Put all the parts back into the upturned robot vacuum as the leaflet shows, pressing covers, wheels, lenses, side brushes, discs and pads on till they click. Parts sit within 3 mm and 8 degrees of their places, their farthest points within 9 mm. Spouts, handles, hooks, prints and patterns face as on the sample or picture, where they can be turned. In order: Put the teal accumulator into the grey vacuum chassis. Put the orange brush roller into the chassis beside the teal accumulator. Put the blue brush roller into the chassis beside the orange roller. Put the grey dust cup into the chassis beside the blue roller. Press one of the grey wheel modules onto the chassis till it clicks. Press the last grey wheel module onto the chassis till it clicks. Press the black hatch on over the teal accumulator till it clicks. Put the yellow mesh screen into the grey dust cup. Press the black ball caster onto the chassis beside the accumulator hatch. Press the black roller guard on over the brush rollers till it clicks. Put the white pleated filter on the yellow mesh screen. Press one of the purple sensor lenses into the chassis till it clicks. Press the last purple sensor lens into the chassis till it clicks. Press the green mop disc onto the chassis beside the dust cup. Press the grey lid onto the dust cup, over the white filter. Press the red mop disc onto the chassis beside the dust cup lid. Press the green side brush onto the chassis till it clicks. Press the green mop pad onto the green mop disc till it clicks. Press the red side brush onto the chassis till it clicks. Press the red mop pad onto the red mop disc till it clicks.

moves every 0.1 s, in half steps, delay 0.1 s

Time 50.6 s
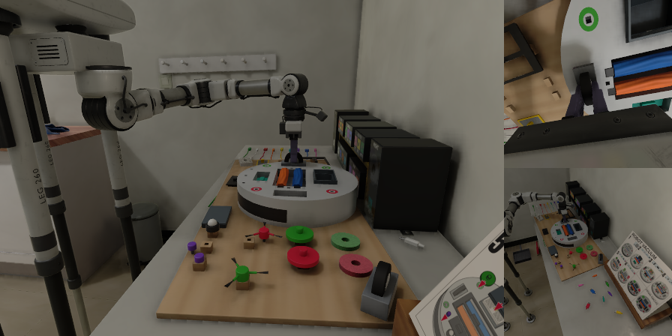C518 R533565468501600501483501401015e456510513

R500552500
R499548498
R499544498
hold
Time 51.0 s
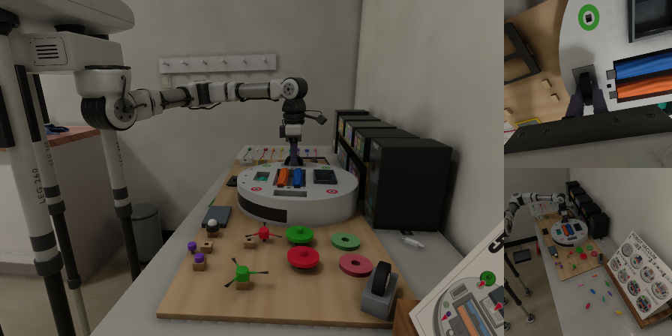C518 R533567468501600500483501401015e456512513

hold
R499522498
R499506498499500503510
R499502498499500503509
R499500498
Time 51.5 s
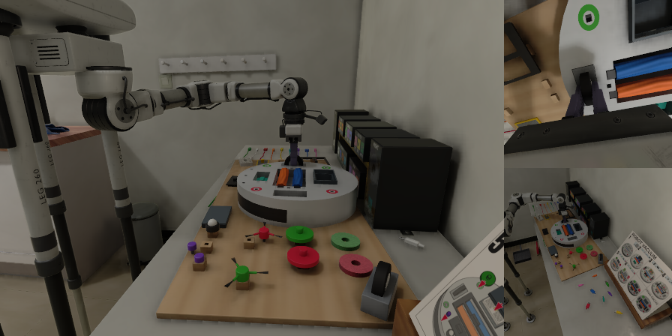C518 R533567468501600500483500401015e455512514

hold
R500496500501500502500
R500478500
R500452500
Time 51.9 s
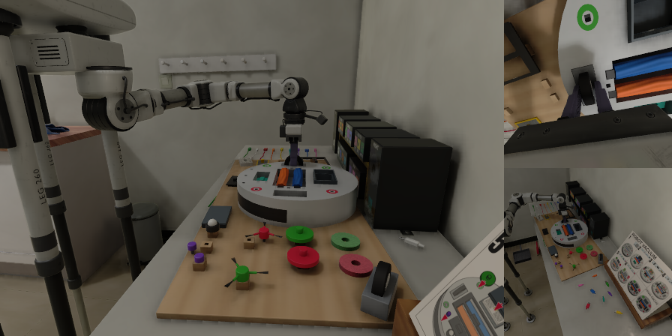C518 R533567468500600500483500401024e456512513

R500420500
R501404490500498500508
R505422450500490500500
R511456409500482500500
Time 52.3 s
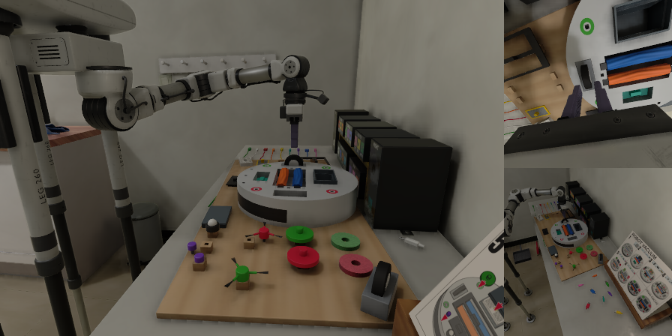C518 R533550467500600501485501401024e456504512

R515484384500476500500
R515498377500472500500
R514502375498470501500
R516500374498468501500
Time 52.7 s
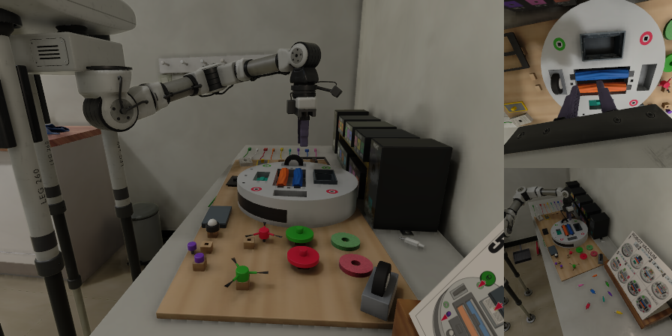C518 R536547442500600501503501400032e468499502

R516500374500464500500
R515500377500462500500
R515500377500462500500
R515500377499460498500
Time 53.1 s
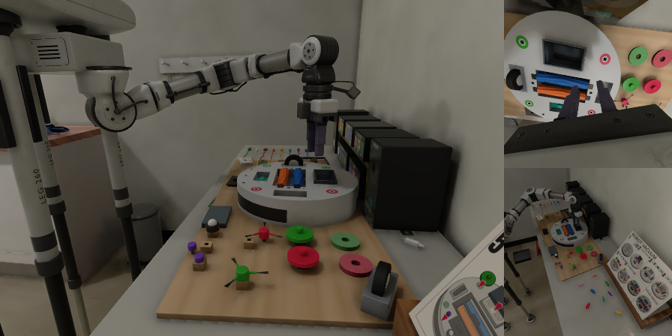C518 R540547416499600501528501404032e481496486

R514502375499460498500
R514500375499460498500
R515500377500462500500
R515500377500464500500
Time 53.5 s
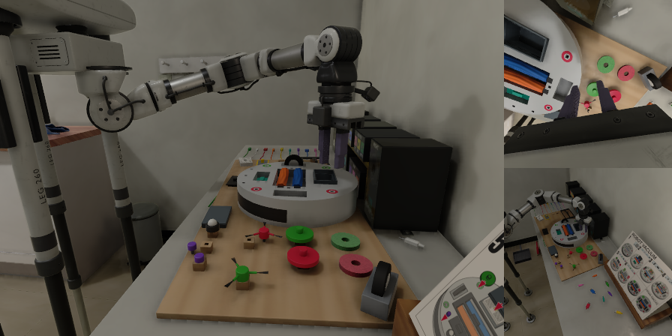C518 R543547390500600501555501416032e491495465

R515500377499466498500
R515500377499468498500
R515500377499470498500
R515504377499474498500
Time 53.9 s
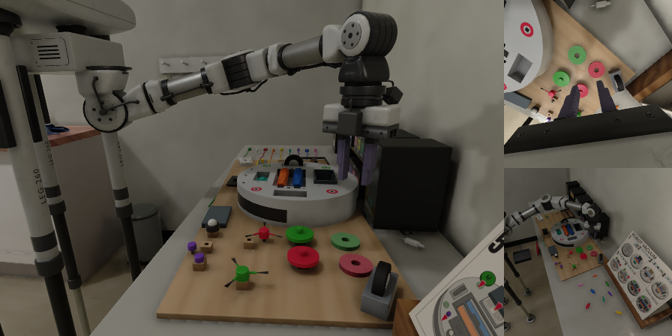C518 R547547364499600501574501432032e496496440

R515520384499480498500
R513540397500486500500
R511568436500492500500
R505584474
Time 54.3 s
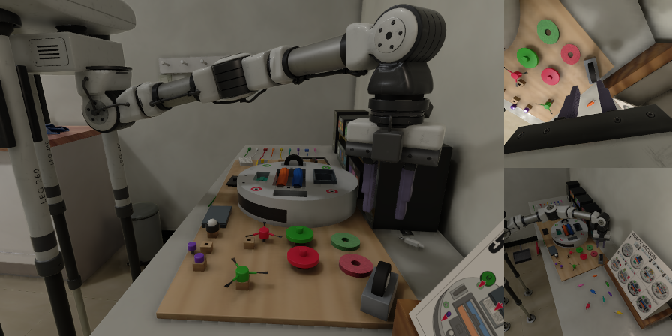C518 R550552341499600501582501443032e493500412

R505572497
R503546501
R501522502
hold
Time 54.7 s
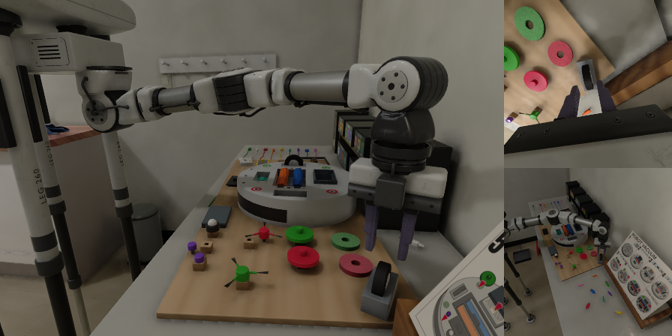C518 R550565340499600501582501443032e494507409

hold
hold
R500500500
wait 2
R500520500
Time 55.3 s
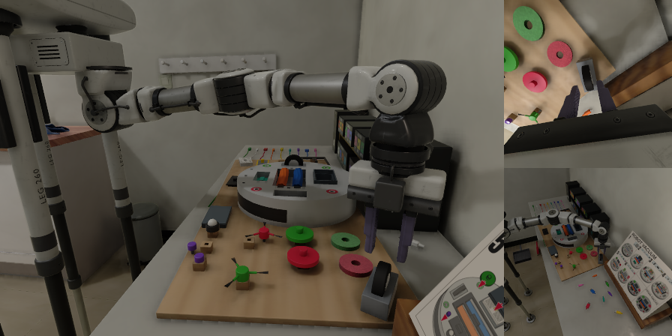C518 R550565340500600501582501443032e494508409

R499540498
R499550498
R500544500
R500534500
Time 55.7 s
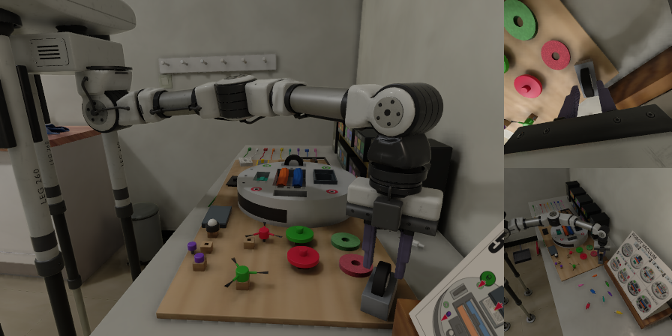C518 R550573340500600501582501443032e494511409

R500526500
R500514500
hold
hold
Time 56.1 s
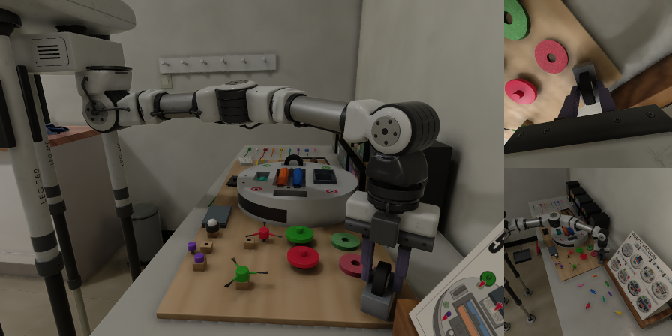C518 R550578340500600501582501443032e494514409

R500500500500500500468
hold
hold
hold
hold
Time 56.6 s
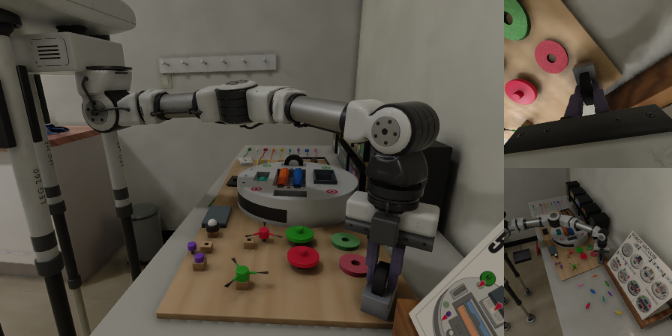C518 R550578340500600501582501443016e495514410

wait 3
R500486500
R500468500500502500500
R499446505500504500500
R493430516500510500500
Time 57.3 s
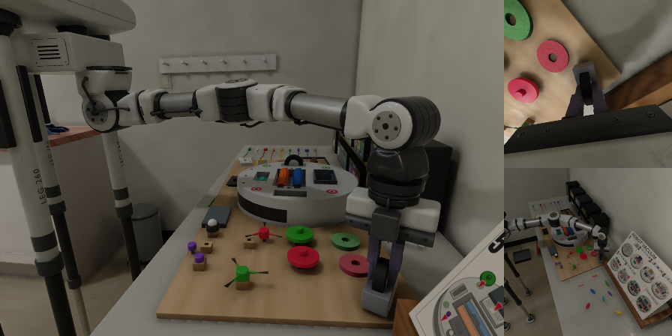C518 R550575340499600501582501443015e494512410

R483420542500522500500
R474422566500536500500
R466442592500548500500
R460468605501556502500
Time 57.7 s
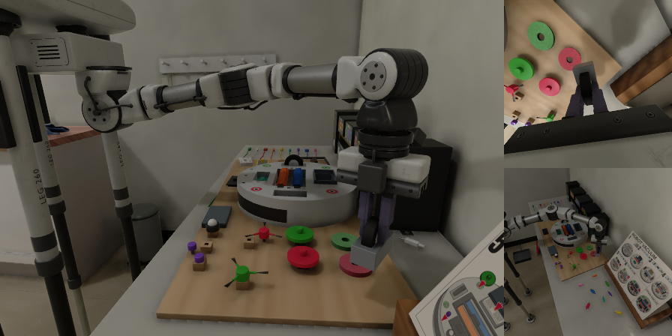C518 R547560348500600501572500431015e496503421

R456488614501562502500
R455498615499564503500
R455502615499564503500
R456500614501562502500
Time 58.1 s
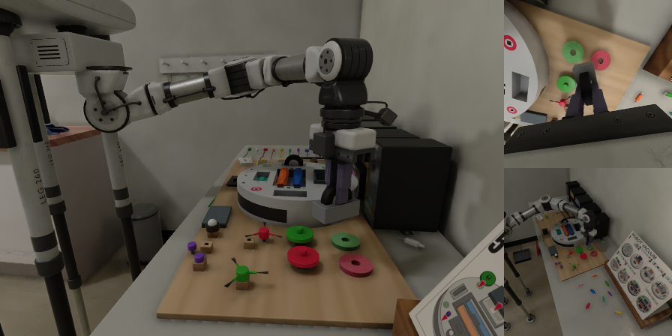C518 R538555370501600500537500407015e496499449

R456500614501558502500
R455502613501552502500
R458504606501540502500
R465506590501528502500
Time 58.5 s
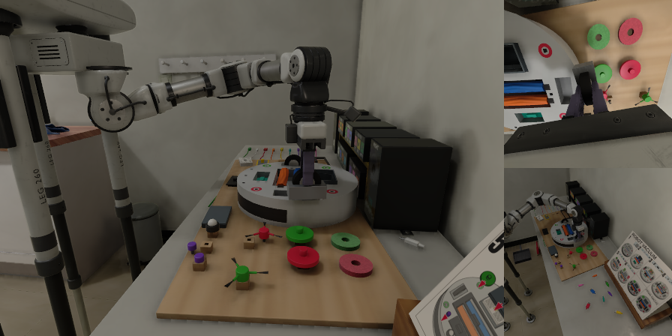C518 R529555394500600500496500400015e489500474

R476512558500516500500
R489518528
R497514507
R500506500
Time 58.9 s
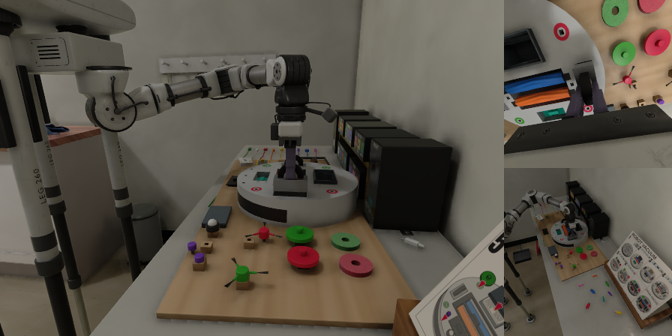C518 R523558407500600500483501401015e482501486

R500500500
hold
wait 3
R500502500
R498506501
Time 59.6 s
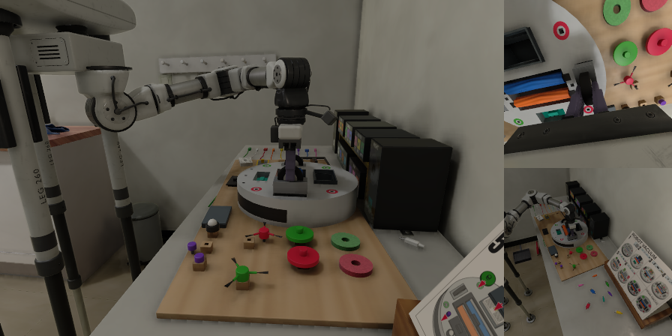C518 R523558407500600501483501401015e482502486

R498510501
R500512500
hold
hold
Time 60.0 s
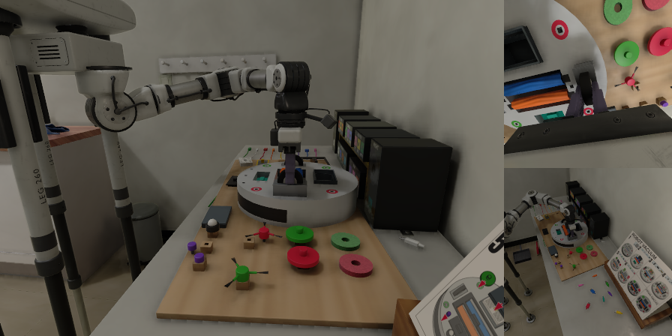C518 R523561407500600501483501401015e482503487

hold
R498512501
R498526501
R500534500
R500534500
